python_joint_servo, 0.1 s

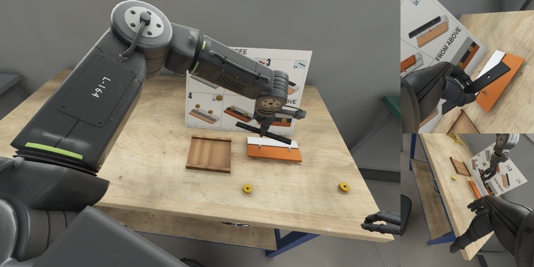R joints 83 99 -89 138 98 -50 -20, 343 -272 1007, 0 0 -100, 58 81 0, 81, tips 13 -10 103, 18 89 104, 3 90 105, -11 90 102, -24 88 86. L joints 108 16 -122 88 83 -55 79, 568 25 976, -21 -3 -98, -98 -3 21, 19, tips 11 -22 104, 20 -53 105, 5 -54 105, -8 -35 47, -18 -35 43. Torso joints 747. Base. Head 27 49. Camera 123 33 1414, 59 30 -75, 45 -89 0
right.servo_j([1.454, 1.727, -1.555, 2.410, 1.713, -0.874, -0.349])
right.gripper.move(0.081)
right.move_thumb(0.013, -0.010, 0.103)
right.move_index(0.018, 0.089, 0.104)
right.move_middle(0.003, 0.090, 0.105)
right.move_ring(-0.011, 0.090, 0.102)
right.move_little(-0.024, 0.088, 0.086)
left.servo_j([1.882, 0.274, -2.130, 1.544, 1.444, -0.967, 1.386])
left.gripper.move(0.019)
left.move_thumb(0.011, -0.022, 0.104)
left.move_index(0.020, -0.053, 0.105)
left.move_middle(0.005, -0.054, 0.105)
left.move_ring(-0.008, -0.035, 0.047)
left.move_little(-0.018, -0.035, 0.043)
torso.move(0.747)
base.move(0.000, 0.000, 0.000)
head.move(0.463, 0.850)

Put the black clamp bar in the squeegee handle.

right.servo_j([1.454, 1.727, -1.555, 2.411, 1.713, -0.873, -0.347])
left.servo_j([1.792, 0.086, -2.131, 1.413, 1.228, -1.126, 1.768])
left.gripper.move(0.004)
left.move_thumb(0.014, -0.042, 0.098)
left.move_index(0.018, -0.042, 0.102)
left.move_middle(0.005, -0.045, 0.101)
left.move_ring(-0.009, -0.036, 0.047)
